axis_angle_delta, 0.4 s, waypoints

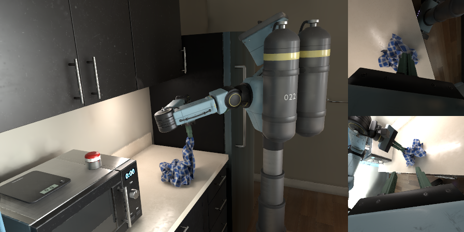R 301 121 1270, -7 82 -57, 74 -34 -58, 50. L 290 355 1149, -5 -13 -99, -99 -14 7, 2. Camera -1141 861 1678, 93 -27 -26, -30 -95 -7

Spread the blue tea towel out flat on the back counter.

right position: -1.7 -0.5 -2.5; rotation: 0.00 0.85 -0.53 17.7
left position: 0.7 -1.3 9.0; rotation: -0.73 -0.66 -0.19 10.1; gripper: 0.3
